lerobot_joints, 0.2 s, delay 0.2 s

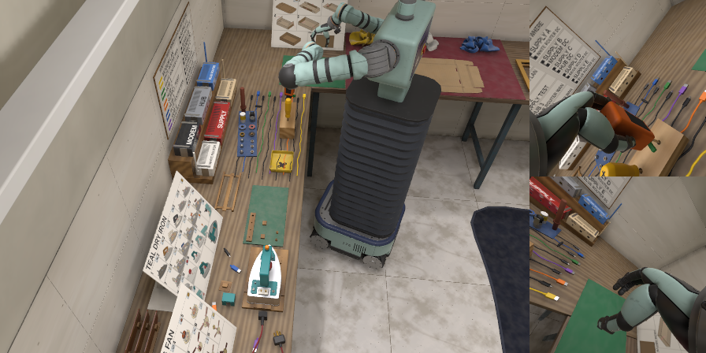R joints 14 39 -18 131 61 -114 76, 398 -229 268, 0 0 -100, 100 3 0, 50, tips 12 8 105, 20 70 105, 6 71 105. L joints 68 37 -84 113 66 -105 137, 428 60 230, 0 0 -100, -99 -14 0, 36, tips 13 -14 105, 20 -63 105, 6 -63 105. Torso joints 399. Base. Camera -254 1659 1487, 31 -60 -74, -90 -44 -1
{"right_j1.pos": 14.3, "right_j2.pos": 39.2, "right_j3.pos": -17.9, "right_j4.pos": 131.0, "right_j5.pos": 61.2, "right_j6.pos": -113.7, "right_j7.pos": 76.2, "right_grip.pos": 62, "right_thumb_x.pos": 12.4, "right_thumb_y.pos": 7.8, "right_thumb_z.pos": 104.7, "right_index_x.pos": 20.4, "right_index_y.pos": 70.5, "right_index_z.pos": 105.5, "right_middle_x.pos": 5.8, "right_middle_y.pos": 70.6, "right_middle_z.pos": 105.2, "left_j1.pos": 68.3, "left_j2.pos": 36.9, "left_j3.pos": -84.0, "left_j4.pos": 112.7, "left_j5.pos": 65.8, "left_j6.pos": -104.8, "left_j7.pos": 136.8, "left_grip.pos": 45, "left_thumb_x.pos": 13.1, "left_thumb_y.pos": -14.3, "left_thumb_z.pos": 104.6, "left_index_x.pos": 19.5, "left_index_y.pos": -63.4, "left_index_z.pos": 105.3, "left_middle_x.pos": 5.5, "left_middle_y.pos": -63.1, "left_middle_z.pos": 105.4, "t1.pos": 399.2, "forward.pos": 0.0, "left.pos": 0.0, "turn_left.pos": 0.0}

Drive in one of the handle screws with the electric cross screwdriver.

{"right_j1.pos": 14.2, "right_j2.pos": 39.1, "right_j3.pos": -18.0, "right_j4.pos": 130.8, "right_j5.pos": 60.9, "right_j6.pos": -113.4, "right_j7.pos": 76.0, "right_grip.pos": 62, "right_thumb_x.pos": 12.5, "right_thumb_y.pos": 7.9, "right_thumb_z.pos": 104.7, "right_index_x.pos": 20.4, "right_index_y.pos": 70.3, "right_index_z.pos": 105.5, "right_middle_x.pos": 5.8, "right_middle_y.pos": 71.4, "right_middle_z.pos": 105.1, "left_j1.pos": 73.5, "left_j2.pos": 40.9, "left_j3.pos": -79.0, "left_j4.pos": 112.3, "left_j5.pos": 73.8, "left_j6.pos": -104.4, "left_j7.pos": 131.0, "left_grip.pos": 27, "left_thumb_x.pos": 15.0, "left_thumb_y.pos": -40.2, "left_thumb_z.pos": 97.5, "left_index_x.pos": 18.5, "left_index_y.pos": -51.6, "left_index_z.pos": 103.1, "left_middle_x.pos": 4.8, "left_middle_y.pos": -48.3, "left_middle_z.pos": 100.7, "t1.pos": 400.3, "forward.pos": 0.0, "left.pos": -0.2, "turn_left.pos": 0.0}
